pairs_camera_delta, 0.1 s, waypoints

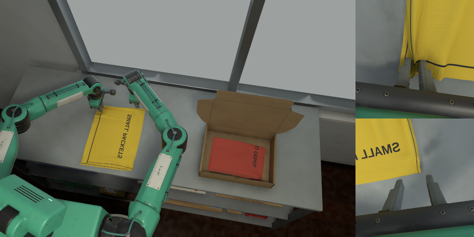R -201 -84 1560, 0 44 90, 15 -88 44, 40. L -415 -56 1646, -1 52 86, -15 85 -51, 15. Base. Camera 1457, 0 -45 -89

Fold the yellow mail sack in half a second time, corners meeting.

R: position x=+0 y=+0 z=+0 rotation rx=-0.8 ry=-0.1 rz=+0.0 | L: position x=+1 y=+2 z=+5 rotation rx=-5.7 ry=-0.6 rz=+0.5 | base forward=+0 left=+0 turn_left=+0.0
